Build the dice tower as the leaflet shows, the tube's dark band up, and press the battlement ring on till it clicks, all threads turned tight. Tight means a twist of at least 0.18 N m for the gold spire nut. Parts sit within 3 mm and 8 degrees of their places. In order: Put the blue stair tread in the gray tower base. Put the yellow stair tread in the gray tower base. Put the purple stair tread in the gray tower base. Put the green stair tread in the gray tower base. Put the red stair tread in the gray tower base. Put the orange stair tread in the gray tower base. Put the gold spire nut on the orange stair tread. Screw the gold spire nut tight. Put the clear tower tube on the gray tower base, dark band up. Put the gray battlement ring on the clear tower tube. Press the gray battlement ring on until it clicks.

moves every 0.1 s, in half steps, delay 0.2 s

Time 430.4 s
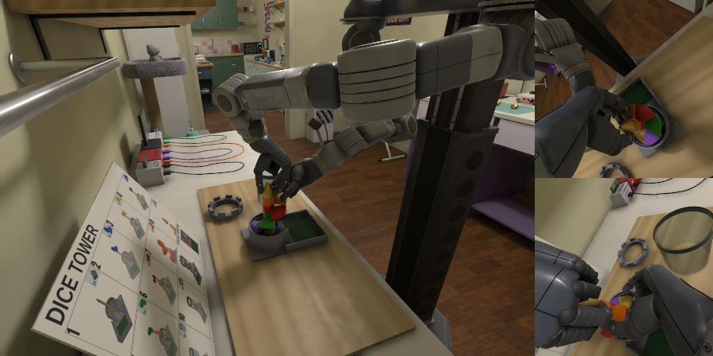C527 R500594404441542431440536572036t517512625i515581626m506543574r490540566l479539559e604573471 L496584396476597494407475475017t515470624i523437625m506438625r490457555l478458551e533515343

Rt486514497
hold
L502500498498504500500
L502500496498518500500
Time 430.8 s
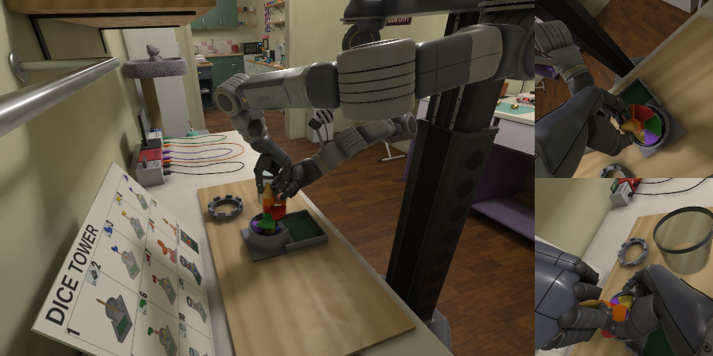C527 R500593404441542431440536572035t517512625i515581626m506543574r490540566l479539559e604573471 L496584396475597494406475476018t515470624i523437625m506438625r490457555l478458551e533515343

L502500496498532500500
L502500496498536500500e495488510
L502498496498532502500
L502498498498520502500
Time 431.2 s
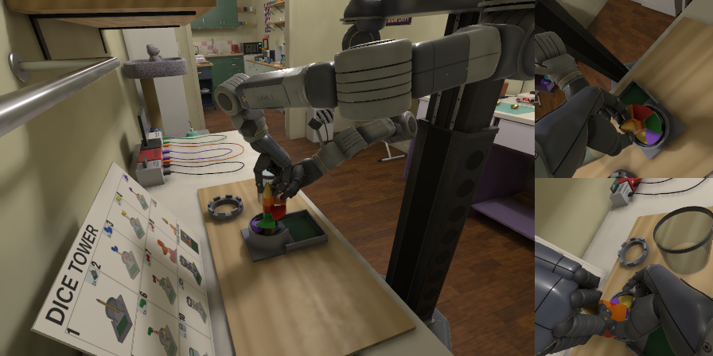C527 R500594404441542431440536572035t517512624i515581626m506543574r490540566l479539559e604573471 L496584396475597499404475491018t515470624i523438625m506438625r490457555l478458551e532515344

Rt485513497
hold
hold
L500500496496518500500
